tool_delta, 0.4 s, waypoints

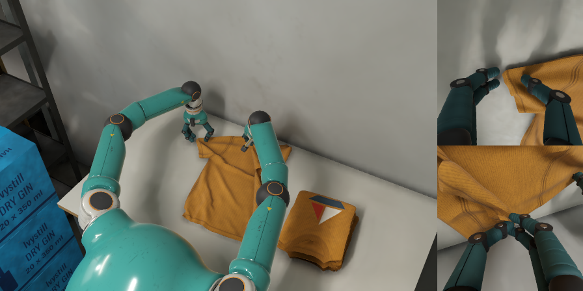R 70 1251 1302, -4 86 51, -81 -33 49, 0, tips 0 -2 144, 12 6 147, -12 -2 145. L -137 1306 1390, 4 100 4, 96 -3 -26, 36, tips 0 27 145, 12 -26 147, -12 -26 146. Camera 1327, -3 70 72, 100 5 0

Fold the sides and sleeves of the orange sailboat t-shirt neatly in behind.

R511511523496501499500t500527482i500474485m500481488 L500500503501499500501t500500500i500500500m500500500
